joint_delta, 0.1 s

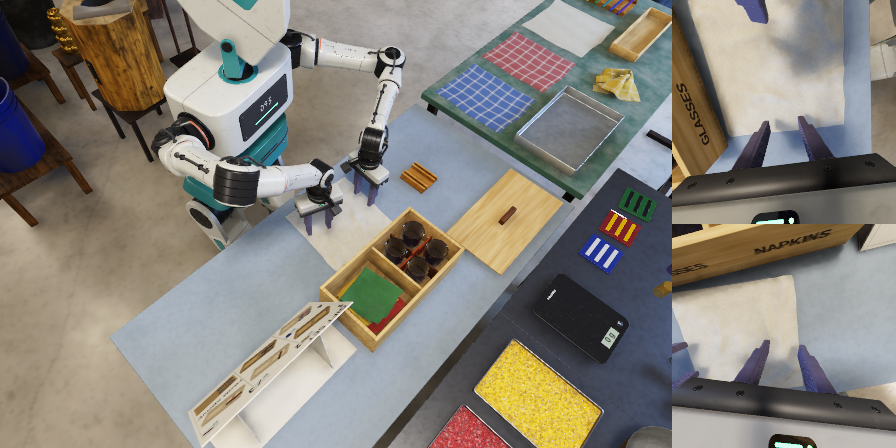R joints 118 16 -130 115 -74 52 118, 365 -75 65, 0 0 -100, -55 -83 0, 52. L joints 83 33 -93 107 83 -85 -33, 421 110 55, 0 0 -100, -96 29 0, 52. Torso joints 368. Base. Camera 758 -686 1211, -26 48 -84, 85 53 4

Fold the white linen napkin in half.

R494503505499494505448500 L499500499500498501500500 B500500500
